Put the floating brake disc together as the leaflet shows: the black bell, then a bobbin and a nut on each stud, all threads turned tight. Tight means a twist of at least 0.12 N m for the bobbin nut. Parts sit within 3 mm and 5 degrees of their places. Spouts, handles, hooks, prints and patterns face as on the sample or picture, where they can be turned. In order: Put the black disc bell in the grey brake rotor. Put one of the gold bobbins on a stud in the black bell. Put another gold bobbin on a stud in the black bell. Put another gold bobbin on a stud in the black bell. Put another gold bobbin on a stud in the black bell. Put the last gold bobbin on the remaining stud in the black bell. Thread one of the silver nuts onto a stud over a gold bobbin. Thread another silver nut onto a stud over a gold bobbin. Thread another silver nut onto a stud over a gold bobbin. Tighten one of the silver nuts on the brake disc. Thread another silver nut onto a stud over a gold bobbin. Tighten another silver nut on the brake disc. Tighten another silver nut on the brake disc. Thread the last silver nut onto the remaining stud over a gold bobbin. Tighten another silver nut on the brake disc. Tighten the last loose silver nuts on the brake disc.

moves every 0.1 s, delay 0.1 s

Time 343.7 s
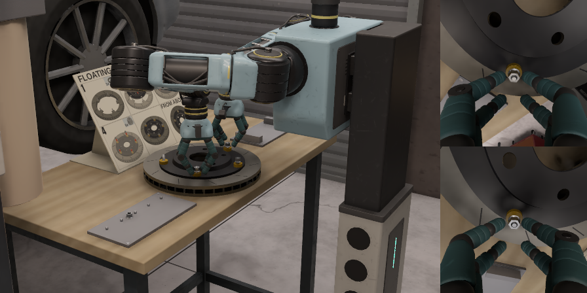C519 R511654698500599510400500504020t519482631i519518631m481518631r481482631e568582740 L491654642504599490594500533020t518518631i519482631m481482631r481517631e459574582

R495500499500458500500 L506500502500459500500
R497499499501476500500 L504499501500476500500
R500499499500489500500
R500499499500497500500
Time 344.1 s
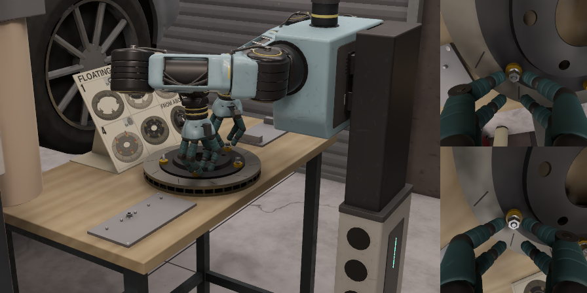C519 R509654698496599510406500466020t519482631i519518631m481518631r481482631e568580740 L492654643507599492575500566020t518518631i519482631m481482631r481517631e459575581

L501500500
hold
Rt500504500i500496500m500496500r500505500 Lt500495500i500504500m500504500r500496500
R501500499500501500500
R501499499i500496500r500505500 L501500499m500505500
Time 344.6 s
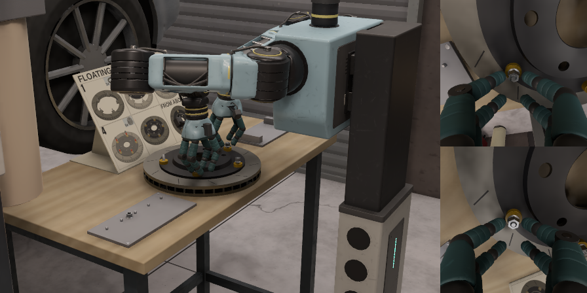C519 R509654698496599510406500466017t519483631i519517631m481517631r481483631e568580740 L492654643507599492575500566017t518516631i519483631m481483631r481516631e459575581

R501499499500502500500t500504500i500496500m500496500r500505500 L501500499500502501500t500495500i500504500m500505500r500496500
R501499500500502500500t500504500i500496500m500496500r500504500 Li500504500m500504500r500496500
R501500500500504500500t500504500i500496500m500496500 L500500499500504500500t500501500i500501500m500503500
R502500500500507500500t500505498i500491496m500492497r500509496 L500500499500507500500t500489495i500517493m500516493r500484493
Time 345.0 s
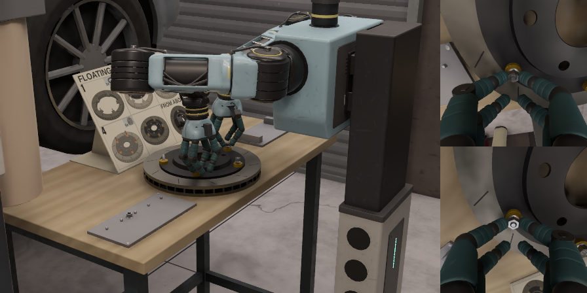C519 R509654698497599510405500468011t519487631i519514631m481512631r481489631e568581740 L492654643506599492576501565010t518513632i519486631m481489631r481512631e459575581

R503500500500515500500t500516491i500474485m500476486r500525485 L499500498500515500500t500479488i500531481m500529481r500471482
R504500500500526500500t500525485i500462473m500466475r500535474 L497500497500525500500t500475485i500536476m500533476r500468477
R507499499500543500500t500523486i500465476m500472480r500528479 L495499497500541500500t500479488i500531480m500525482r500476483
R509499498500558500500t500524486i500464475m500470479r500530478 L493499497500554500500t500478488i500532479m500526482r500474482e500494503
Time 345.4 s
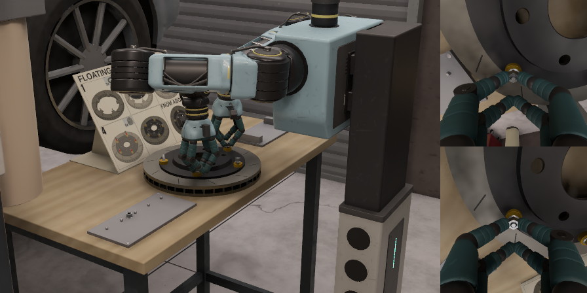C519 R510654698499599510400500491007t519489630i519511630m481506628r481496628e568582740 L491654642505599490589500546006t518511630i519488630m481495628r481505628e459575582

R510499496500567500500t500525485i500462472m500469477r500531476 L491499498500562500500t500476487i500535477m500528480r500472480e500492503
R510499495500570500500t500526484i500461470m500468475r500532474 L491499500500565500500t500476486i500536475m500529478r500471479e500492503
R509499493500571500500 L491499502500566500500e501496504
R507499491500571500500 L492499504500566500500t500476487i500535476m500529479e500495501
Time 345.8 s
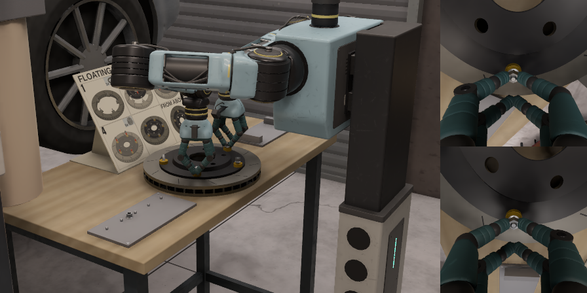C519 R514654697507599508425500566006t519489629i519512630m481506628r481496628e568584740 L488654642497599490596500472006t518511630i519488630m481495628r481505628e460573583

R505499490500571500500 L493499506500566500500r500472480e500493501
R503499489500571500500 L494499507500566500500
R501499489500572500500 L496499508500566500500
R499499489500572501500 L498499509500566500500i500534477m500528480
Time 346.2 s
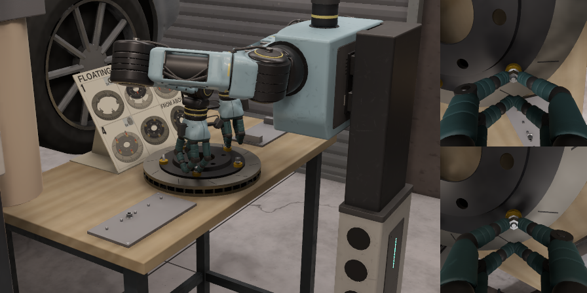C519 R515654693511599500504500600006t518489629i519512630m481506628r481496628e569587740 L485654644491599495545500411006t518511630i519488630m481495628r481505628e460571583

R496499490500571501500e504505501 L500499510500566500500e501494501
R494499491499571501500e504504501 L502499509500566500500e501493500
R493498493499571500500 L504499509500566500500t500477488m500527481r500473481e500494498
R492498495499571500500 L506499508500565500500e500496498
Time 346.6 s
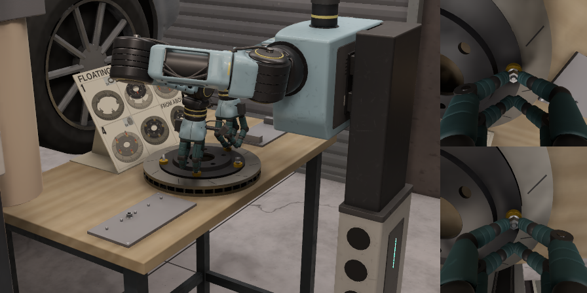C519 R513654690506599492580500560006t519489629i519512630m481506628r481496628e570589740 L485654648490599503465500406006t519511630i519488630m481495628r481505628e460569583

R491499497500571500500 L507499507500565500500e500496498
R491499499500572501500 L509499505500566500500e500496498
R491499501500572501500 L510499504500566500500i500533478r500474482e500497498
R492499503500571500500 L510499502500566500500e500498499
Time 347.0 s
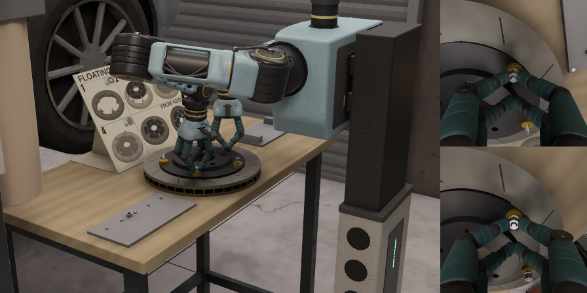C519 R509654689497599490597500476006t519489629i519511630m481506628r481496628e572591740 L487654651496599509408500462006t519511630i519488630m481495628r481505628e460568582

R493498505500571500500 L510499500500566500500e500498499
R494498507500571500500 L510499498500566500500e500499500
R497499508500572501500 L510499496500566500500t500478488m500526482e500499501
R498499509500569501500 L509499494500566500500e500500501
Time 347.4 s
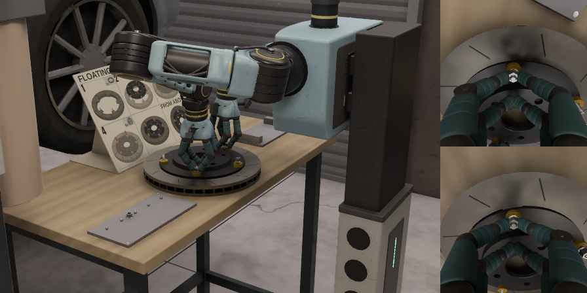C519 R507654691491599495543500410006t519489629i519511630m481506628r481496628e572593740 L491654651504599509409500541006t519511630i519488630m481495628r481505628e460567582

R500499507500558500500i500460469 L507499492500566500500t500479489i500533479r500475483e500500501
R501498505500543500500 L506499491500564500500e500501501
R501498502500525500500 L504499492500554500500e500500502
R501498501500512500500 L503499493500542500500
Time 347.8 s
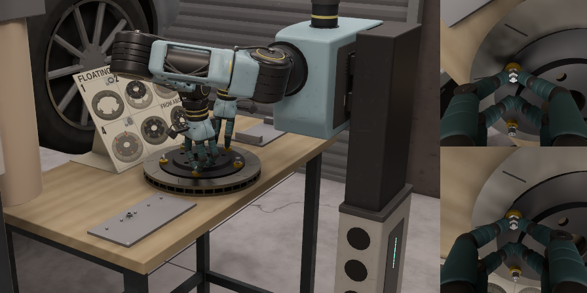C519 R506654694490599502477500403006t519489629i519511630m481506628r481496628e573595739 L494654648510599504466500594006t519511630i519488630m481495628r481505628e460567582

L501499496500525500500
hold
L501499499
hold
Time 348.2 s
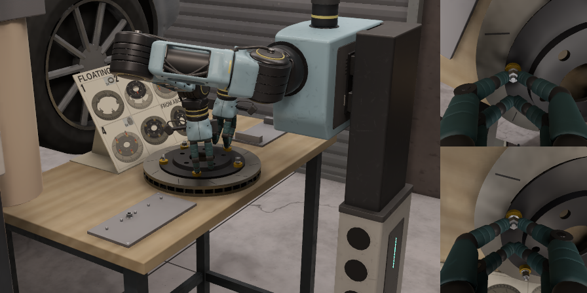C519 R506654695490599503471500404006t519489629i519511630m481506628r481496628e573595739 L494654647511599500495500600006t519511630i519488630m481495628r481505628e460567583

hold
R501499499500498500500t500514494i500477488m500482490r500518489 L501499499500499501500t500489495i500518491m500514492r500486492
R501499498500496500500t499500500i500501500m500499500r500499500 L501499500500497501500t500499500i500499500m500499500r500499500
R501499497501489500500t500498500i500502500m500502500r500498500 L500499501500489500500t500502500i500498500m500498500r500502500
R501499496501479500500t500496500i500504500m500504500r500496500 L500499502500478500500t500504500i500496500m500496500r500504500
